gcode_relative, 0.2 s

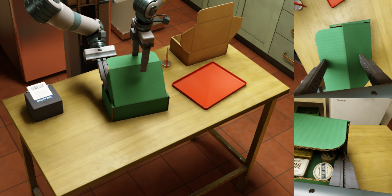R 571 -118 100, 82 -6 -57, -8 -100 -1, 2. L 588 10 209, -10 0 -99, 99 -6 -10, 86. Base. Camera 1762 -540 1148, -67 34 -66, 41 91 6

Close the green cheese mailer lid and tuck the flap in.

T1 G91 G1 X0.0 Y0.0 Z0.0 A0.0 B0.0 C0.0 S1.4
T2 G91 G1 X2.2 Y0.1 Z-13.7 A0.4 B1.2 C0.0 S86.3
